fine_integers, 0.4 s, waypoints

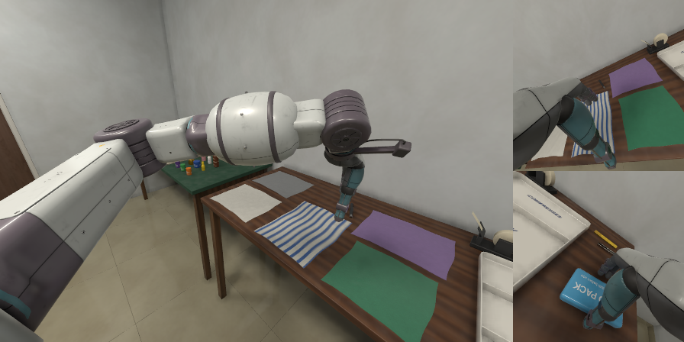R 716 -762 832, -1 1 -100, 97 -23 -1, 102, tips 22 0 155, 30 119 156, 6 124 155. L 740 84 1084, 0 0 -100, -100 0 0, 119, tips 21 14 152, 30 -130 154, 6 -130 154. Base. Head 32 23. Camera 233 48 1362, 78 48 -39, 52 -85 0
71607,-76214,83186,-24478,-19416,15,10165,2168,-35,15461,2979,11938,15570,583,12402,15484,73994,8403,108421,22218,-22201,-9,11900,2147,1364,15190,2991,-12958,15360,582,-13009,15449,0,0,0,5503,4008

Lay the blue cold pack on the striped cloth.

71607,-76214,82386,-24499,-19435,-8,9606,2172,-41,15425,2986,11717,15508,585,11908,15462,73993,8411,108349,22216,-22200,-8,11900,2147,1364,15191,2991,-12958,15360,582,-13009,15449,-1,-1,0,5499,4008
